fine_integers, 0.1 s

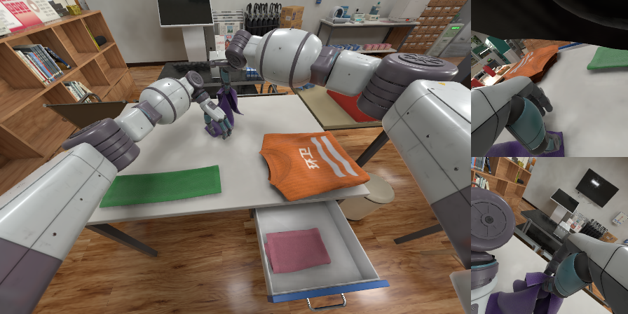R 991 -37 990, 17 3 -98, 97 17 17, 1, tips 21 46 154, 29 68 155, 5 67 155. L 842 16 832, -7 -9 -99, 58 81 -11, 52, tips 22 -22 153, 30 -94 154, 6 -94 155. Base. Head -6 49. Camera 225 -8 1350, 66 -6 -75, -10 -100 0
99102,-3733,99008,19418,23174,2043,118,2136,4622,15413,2912,6833,15489,530,6728,15541,84177,1600,83197,-9423,-29543,1576,5185,2159,-2184,15341,2955,-9396,15447,625,-9422,15451,0,0,0,-983,8512

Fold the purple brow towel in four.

99099,-3736,99007,19515,23085,2035,0,2489,7736,14151,2883,5029,14729,645,5546,14957,84177,1599,82997,-9423,-29544,1576,5212,2151,-2202,15340,2976,-9478,15470,629,-9425,15448,-14,1,0,-989,8523
